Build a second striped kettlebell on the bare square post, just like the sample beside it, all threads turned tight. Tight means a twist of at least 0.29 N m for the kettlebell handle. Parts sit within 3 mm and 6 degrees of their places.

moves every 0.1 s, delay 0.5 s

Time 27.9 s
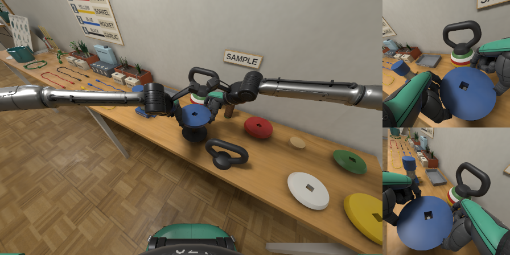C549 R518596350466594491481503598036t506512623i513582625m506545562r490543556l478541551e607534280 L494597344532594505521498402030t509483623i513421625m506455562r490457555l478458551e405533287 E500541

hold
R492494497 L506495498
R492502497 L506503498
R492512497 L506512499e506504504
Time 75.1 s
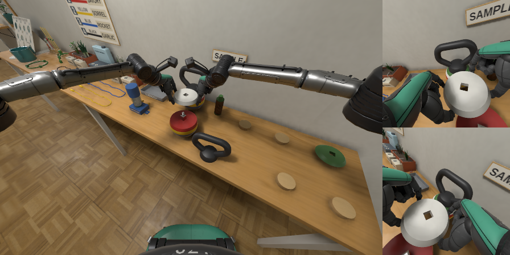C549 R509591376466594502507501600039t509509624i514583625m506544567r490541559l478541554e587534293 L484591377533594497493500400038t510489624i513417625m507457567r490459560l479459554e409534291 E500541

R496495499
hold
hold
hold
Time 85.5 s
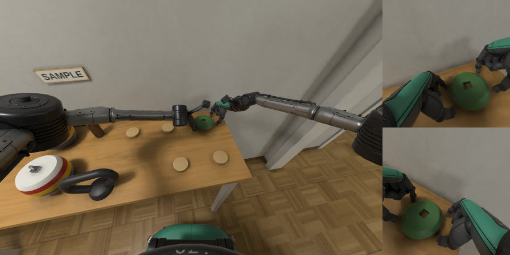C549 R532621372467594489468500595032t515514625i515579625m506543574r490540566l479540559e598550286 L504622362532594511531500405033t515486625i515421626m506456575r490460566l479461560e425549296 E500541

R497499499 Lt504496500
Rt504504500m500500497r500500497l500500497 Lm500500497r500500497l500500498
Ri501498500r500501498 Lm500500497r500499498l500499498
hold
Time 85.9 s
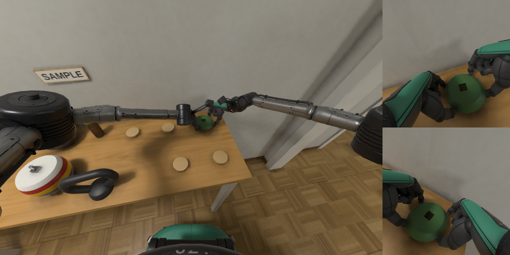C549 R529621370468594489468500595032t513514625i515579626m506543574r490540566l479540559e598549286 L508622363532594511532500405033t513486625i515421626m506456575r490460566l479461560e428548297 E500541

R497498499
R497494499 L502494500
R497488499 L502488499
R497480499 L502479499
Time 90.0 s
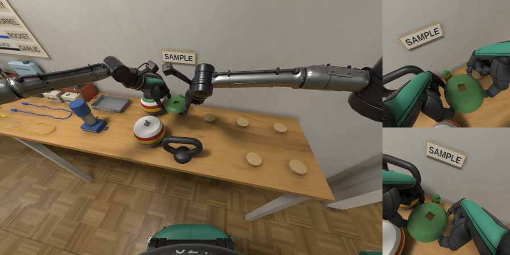C549 R499588356468594510528500596032t511514624i514579625m506544570r490541562l479540556e586528294 L477588362533594490473500404032t513485625i514420626m507456569r490459562l478460556e398534281 E500541

R501498503 L506498501
R499497508 L504498506
R497497515 L502497513
R498497525 L503497523
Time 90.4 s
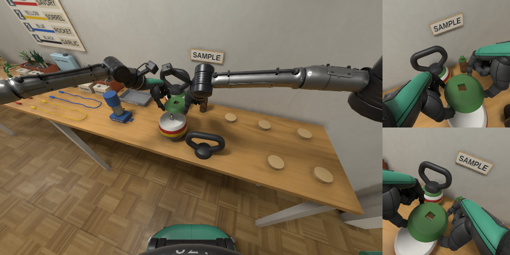C549 R498588356468594510528500596032t511514624i514579625m506544570r490541562l479540556e586528294 L477588362533594490473500404032t513485625i514420626m507456569r490459562l478460556e398535281 E500541

R499498531 L505498529
R500498528 L506498526
R500497519e491500503 L505498518501500500500
R498496509e493496502 L503497508
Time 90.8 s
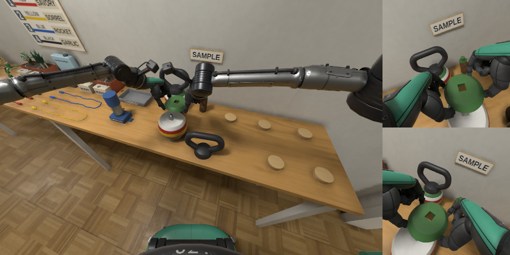C549 R498588360467594510528500596032t511514624i514579625m506544570r490541562l479540556e584529295 L477588365533594490473499404032t513485625i514420626m507456569r490459562l478460556e399535283 E500541

R497496502e496498501
hold
hold
hold
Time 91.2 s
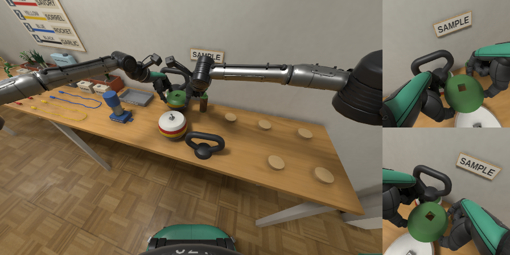C549 R499588370467594509528500596032t511514624i514579625m506544570r490541562l479540556e580530296 L478588376533594490473499404032t513485625i514420626m507456569r490459562l478460556e406537288 E500541

hold
R496498492500500500500 L501499490
R493500482 L498502480
R489503471500499499500 L494505469499501499500
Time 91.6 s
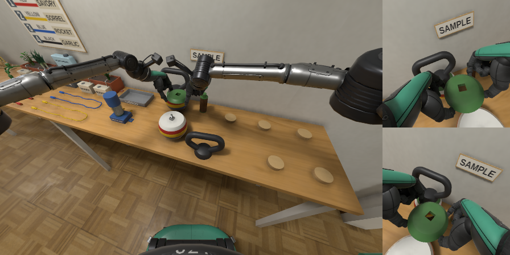C549 R499588371467594510528500596032t511514624i514579625m506544570r490541562l479540556e580530296 L477588377533594490473500404032t513485625i514420626m507456569r490459562l478460556e407537289 E500541

R486505463499499499500 L491507461499501498500e474498479
R485506461499500499500e500498500 L490508460499500498500
R487507466e497498501 L492509464
R492511478e497502501 L496511477
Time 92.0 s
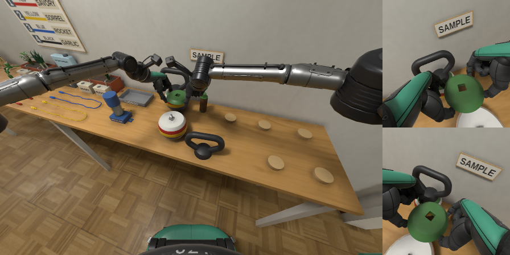C549 R498589368468594509528500596032t511514624i514579625m506544570r490541562l479540556e580530296 L476589373533594491473500404032t513485625i514420626m507456569r490459562l478460556e403537286 E500541

R496516490e498507501 L500516488499501499500
R498515497e497507501 L502515496
R498511500 L502511498
R498505500 L503504498
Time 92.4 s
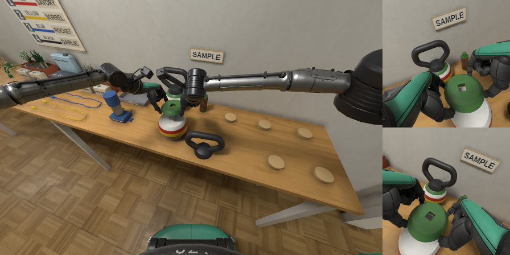C549 R493592353469595509527500596032t511514624i514579625m506544570r490541562l479540556e581530296 L472593358534593490473500404032t513485625i514420626m507456569r490459562l478460556e393536277 E500541

hold
hold
hold
R498500500 L502504498
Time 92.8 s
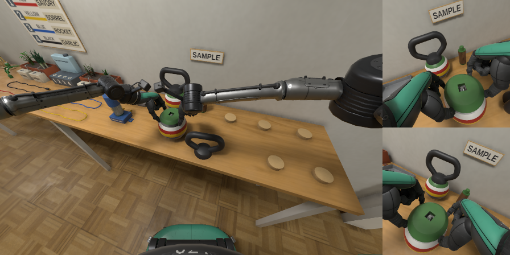C549 R492599350469595508527501596032t511514624i514579625m506544570r490541562l479540556e580533296 L471599356535593489473499404032t513485625i514421626m507456569r490459562l478460556e392538275 E500541

R499501500 L501506498
R499502499 L501506498
R500503500 L501507498
R500503500 L500508498
R500504500 L500509498
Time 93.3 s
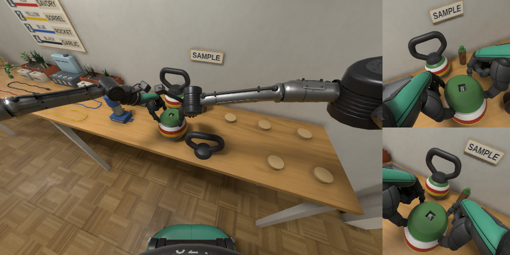C549 R492600350469595508527500596032t511515624i514579625m506544570r490541562l479540556e580533296 L471600356535593490473500404032t513485625i514421625m507456569r490459562l478460556e392538276 E500541

R501504500 L499510499
R501504500
R500504500 L499511498t500496499r500500499
R500504500 L498512498
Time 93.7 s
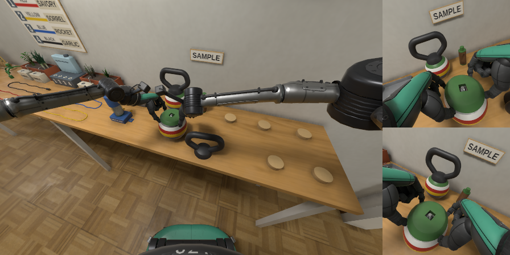C549 R493600351469595509527500596032t513515624i515580625m506544570r490541562l479540556e580534297 L471600357536593491473501404032t514485625i515421626m507456569r490459562l478460556e391539276 E500541

R501505500 L498512498
R501506501 L498513499
L501508499
hold
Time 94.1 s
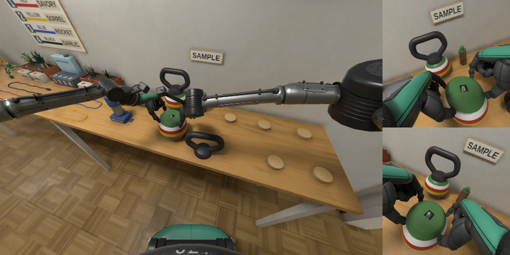C549 R493601350469595509527500596032t514515624i515580625m506544570r490541562l479540556e581534297 L470600357536593491473501404032t515486625i516421626m507456569r490459562l478460556e391539276 E500541

hold
R505499499t501503500 L497502499t501497500r500500501
R510492497t500499500i500501500m500500501r500500501l500500501 L494499500t501502501i501501500m500500502r500500502l501500501
R511477498t500493500i500507500m500500504r500500502l500500502e512486495 L493491501t501507501i501495500m500500504r500500503l500500502
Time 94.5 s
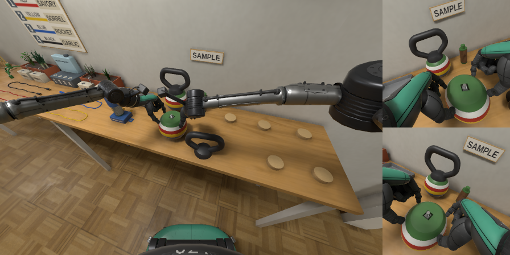C549 R494601350469595509527500596032t514514624i515579625m506544570r490541562l479540556e582535296 L469602357535593490473500404033t514485624i514419626m507456569r490459561l478460556e391540276 E500541

R512465497500499499500t500497500i500503500m500500504r500499503e512480494 L495481501t500504500i500498500m500500505
R521465492500497498500t500495500i500505500r500500502l500500502e523480488 L499477499500500501500t500506500i500494500r500500502l500500502
R534472486499495496500r500500502 L504478496500500502500t500510500i500491500r500500502
R543480484499493495500 L515481492501499504500t500515500i500485500
R546485483499492495500 L524486487502499505500t500517499i500486499l500501501
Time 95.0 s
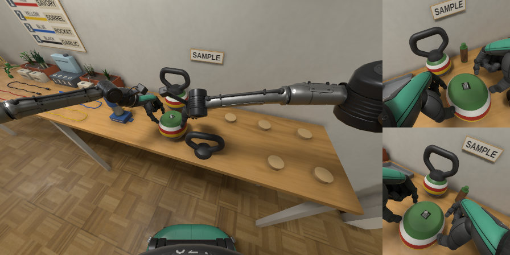C549 R497599349469595508527501596031t515515624i515579625m506543571r490541563l479540557e585532294 L467602356535593489472499404032t515485624i515421626m507456570r490459563l479460556e391539274 E500541

R546486482499493495500l501500501e540493467 L530491484502500506500t500514498i500487498
R546486481499493494500e537493464 L531496483501500507500
R546486481499492494500 L532498482501499507500
R546486482499492494500 L533499482502499507500l501500500
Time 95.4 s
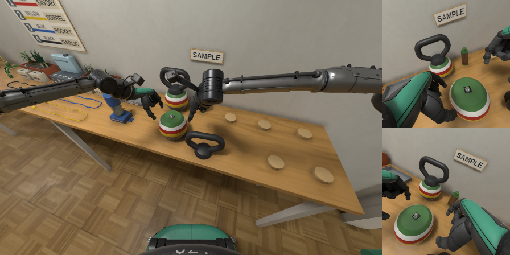C549 R508585345473596507522499598040t515509624i515585625m506544574r490540566l478540559e599525287 L468592356533594490473499404047t515495625i515411626m506456575r490459565l478460559e390536274 E500541

R546487482499493494500 L533500482502499507500
R546486482500493495500 L532499483502499507500e522493519
R546487482499493495500 L532499483502500507500e526491520
R546487482499493494500 L532499482501500508500
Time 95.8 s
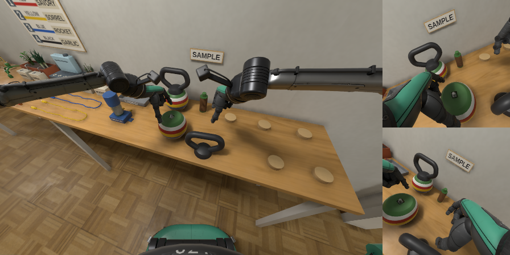C549 R528579337480598504511499599041t515508624i515585625m506544574r490540566l479539560e615523271 L480589349524597492474499403071t515511623i515395624m506456575r490459566l478461559e395533279 E500541

R546486482499492494500 L531499483501499507500
R546486482499492495500 L529499485502499506500
R544487483499493495500 L526499487502500505500
R540488485499494495500 L522499488501500505500
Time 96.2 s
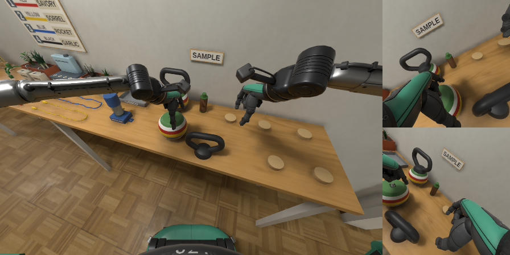C549 R548573329487599502500498600041t515508624i515585625m506544574r490540566l479540560e626527251 L494589342514599496476499403072t515512623i515395624m506456575r490459566l479461559e404530287 E500541

R530491488500496496500 L516500491501499504500
R520494492500497497500 L512500494501499503500e515493505
R509497497e500505495 L506500496e508495502
R503499499
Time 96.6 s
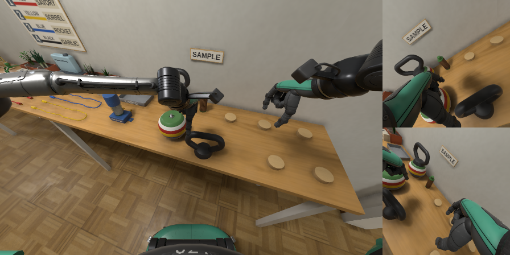C549 R568567321495600500489499599041t515508624i515585625m506544574r490540566l479540560e631534231 L507588335505600498477500403072t515512623i515395624m506456575r490459566l479461559e417528294 E500541

R500500500 L500501500
hold
hold
hold
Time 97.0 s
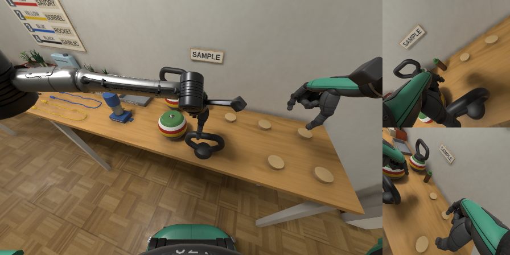C549 R580564316500600500483500599041t515508624i515585625m506544574r490540566l479540560e631538224 L513588331499600500478500402072t515512623i515395624m506456575r490459566l479461559e424526297 E500541

hold
R499500500 L499499499
hold
hold
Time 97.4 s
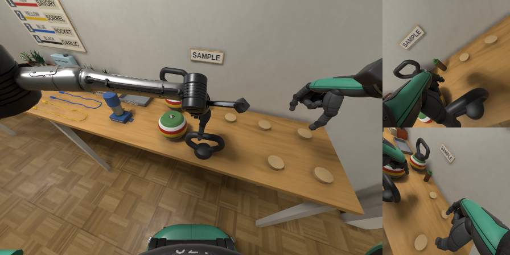C549 R580564316500600500483500599041t515508624i515585625m506544574r490540566l479540560e631538224 L513589331499600500478500402072t515512623i515395624m506456575r490459566l479461559e424527297 E500541

L500500500
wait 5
Li502500500m499500505
Li505500500m499497523
Li507499500m499475543
Li506499500m500443542
Lm500443524
Lm502468504
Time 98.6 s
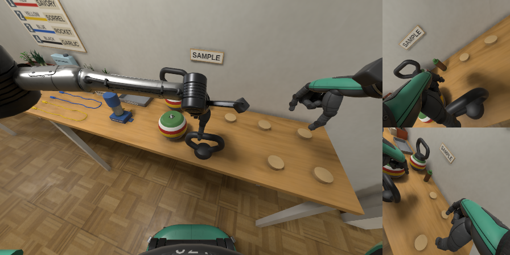C549 R580564316500600500483500599041t515508624i515585625m506544574r490540566l479540560e631538224 L513588331499600500478500402072t515512623i515395624m506456575r490459566l479461559e424527297 E500541

Lm501487499
hold
hold
hold
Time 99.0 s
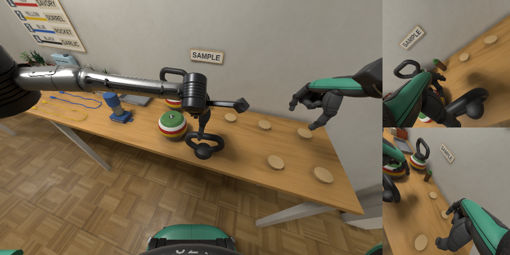C549 R580564316500600500483500599041t515508624i515585625m506544574r490540566l479540560e631538224 L513588331499600500478500403092t515512623i523394624m505417625r490459566l479461559e424527297 E500541

hold
hold
B499497501
B496489503
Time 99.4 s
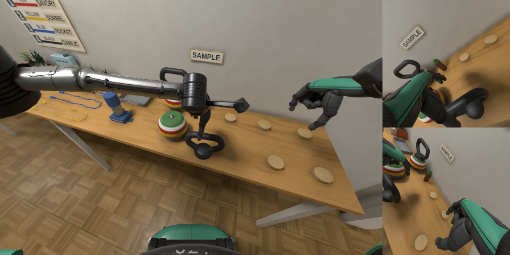C549 R580564316500600500483500599041t515508624i515585625m506544574r490540566l479540560e631538224 L513588331499600500478500402096t515512623i523394624m506394625r490459566l479461559e424527297 E500541

B494483503
B495483503
B497490501
hold
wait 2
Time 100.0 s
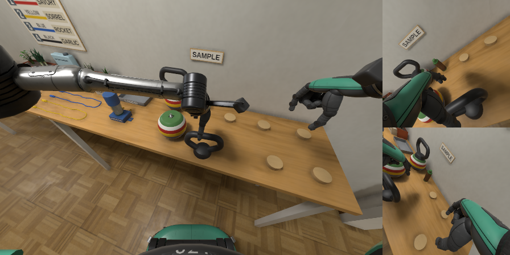C549 R580564316500600499483501599041t515508624i515585625m506544574r490540566l479540560e632538224 L513588331500600500478500402096t515512623i523394624m506394625r490459566l479461559e424526296 E500541

hold
hold
hold
hold
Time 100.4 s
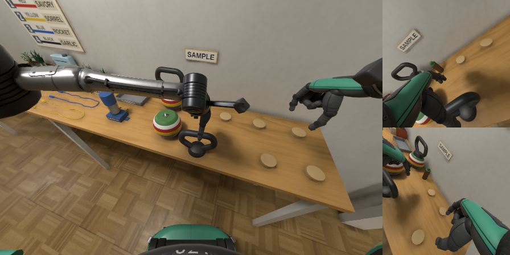C549 R580564316500600500483500599041t515508624i515585625m506544574r490540566l479540560e631538224 L513588331499600500478500402096t515512623i523394624m506394625r490459566l479461559e424527297 E500541

hold
hold
hold
hold
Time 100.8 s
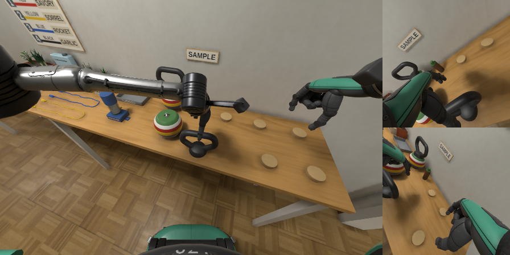C549 R580564316500600500483500599041t515508624i515585625m506544574r490540566l479540560e630538224 L513588331499600500478500403096t515512623i523394624m506394625r490459566l479461559e423527297 E500541

hold
hold
hold
hold
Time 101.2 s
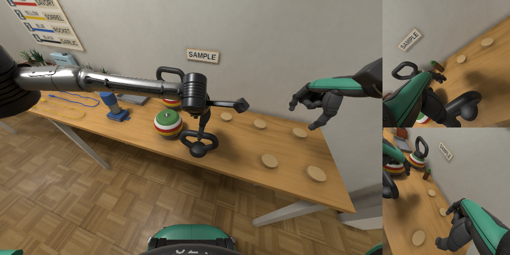C549 R580564316500600500483500599041t515508624i515585625m506544574r490540566l479540560e631538224 L513588331499600500478500402096t515512623i523394624m506394625r490459566l479461559e424527297 E500541

hold
hold
hold
hold
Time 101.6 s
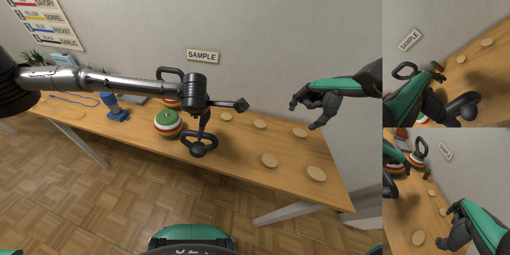C549 R580564316500600500483500599041t515508624i515585625m506544574r490540566l479540560e631538224 L513588331499600500478500402096t515512623i523394624m506394625r490459566l479461559e424527297 E500541

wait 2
L499504500t500494501i500505501m500502500
L497507499t500488501i500512501m500508500
L496508499t500484501i500515501m500512500
L497507499500500499500t500486500i501513500m500512500
L498505499t500487500i501513500m500512500
Lt500487500i500512500m500512500
L500500500t500494500i500506500m500512500
Lt500496500i500505500m500511500
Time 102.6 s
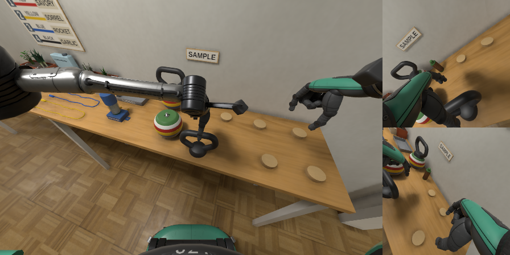C549 R580564316500600500483500599041t515508624i515585625m506544574r490540566l479540560e631538224 L512590331499600500478500402087t515503624i523404625m506399625r490459566l479461559e423528297 E500541

Lt500497500m500505500
Lt500499500i500502500m500501500
Lt501490499i499506499m500504499r500500498l500500499
Lt500499500i500501500m500501500r500501500l500501500
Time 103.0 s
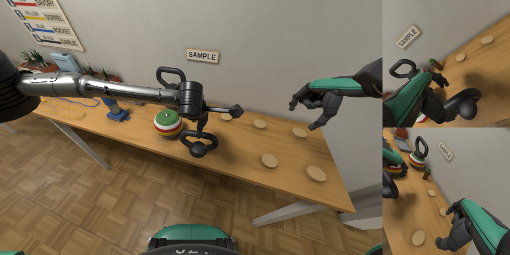C549 R580564316500600500483500599041t515508624i515585625m506544574r490540566l479540560e631538224 L512592331500600500478500403054t515486624i524420625m506415625r490459566l479461559e422529296 E500541

L501499500t500493499i500504500m500505499r500500499l500500499
Lt499504501i500498501m500499501r500500501l500500501
hold
hold
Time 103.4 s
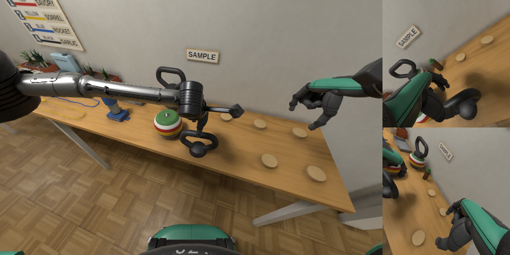C549 R580564316500600500483500599041t515508624i515585625m506544574r490540566l479540560e631538224 L512592331500600500478500402046t515483624i524423625m506422625r490459566l479461559e422529296 E500541

L497505498
L494511497500501500500
L494516497
L495519497500501500500
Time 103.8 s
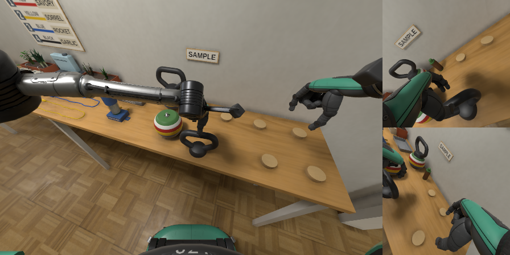C549 R580564316500600500483500599041t515508624i515585625m506544574r490540566l479540560e631538224 L512592331500600500478500402040t515480624i524426626m506425625r490460565l479461559e422529296 E500541

L497517498
L499514499e502504501
L500508500
hold
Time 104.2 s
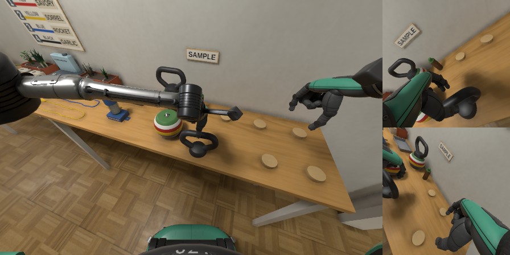C549 R580564316500600500483500599041t515508624i515585625m506544574r490540566l479540560e631538224 L511595330500600500477500403044t514483625i523424626m506424626r490460566l479461560e421531296 E500541

hold
Lt501496500i500504500m500503500
Lt501494500i500506500m500506500
Lt500493500i500506500
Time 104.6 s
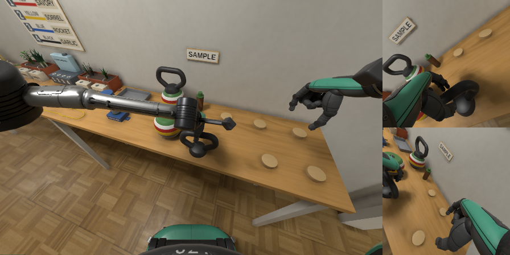C549 R580564316500600500483500599041t515508624i515585625m506544574r490540566l479540560e631538224 L510602329500600500476500403044t514483625i523424626m506424626r490460566l479461560e421533296 E500541

Lt500494500i500506500m500506500
Lt500495500i500506500m500506500
Lt500495500i500507500m500506500
Lt500494500i500507500m500506500
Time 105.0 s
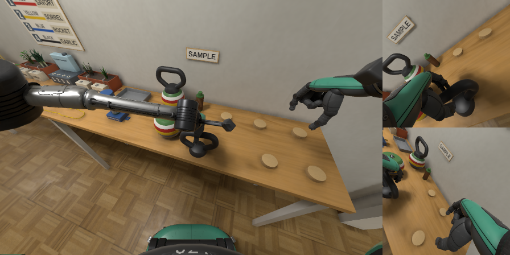C549 R580564316500600500483500599041t515508624i515585625m506544574r490540566l479540560e631538224 L510602329500600500476500403037t515480625i523428626m506427626r490460566l479461560e421533296 E500541

Lt500495500i500507500m500506500
Lt500494499i500507499m500506499
Lt500499499i500507499m500506499
Li500506500m500505500
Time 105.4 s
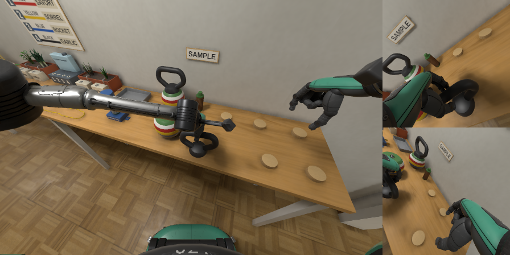C549 R580564316500600500483500599041t515508624i515585625m506544574r490540566l479540560e631538224 L510602329500600500476500403023t515473625i523436626m506434626r490460566l479461560e421533296 E500541

Li500500499m500504500
Li500500499m500505500
Li500503499m500501500
Lt501485496i498509498m500505497r500500499l500500499
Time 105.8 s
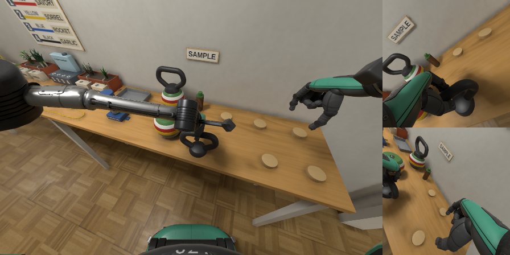C549 R580564316500600500483500599041t515508624i515585625m506544574r490540566l479540560e631538224 L510602329500600500476500403011t515469625i524444625m506442625r490460566l479461560e421533296 E500541

Lt503473490i496516495m499510494r500500497l500500497
Lt504465484i495520491m499514491l501500497
Lm499512493r500500497
Li496521490r500500497l501499497
